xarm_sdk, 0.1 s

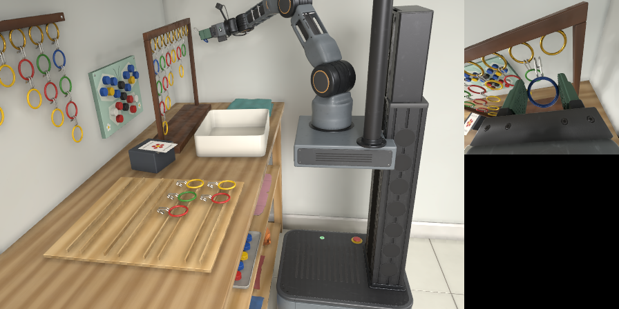R 610 -367 374, 97 7 -21, 4 -99 -12, 54. Base. Camera 99 1367 580, 22 -89 -40, -98 -21 -7
arm.set_servo_cartesian([610.1, -366.7, 373.6, -150.6, -75.8, -26.0])
arm.set_gripper_position(492)
base.move(0.0, 0.0, 0.0)

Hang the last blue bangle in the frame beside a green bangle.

arm.set_servo_cartesian([631.8, -391.8, 382.1, -154.8, -83.8, -22.9])
arm.set_gripper_position(452)
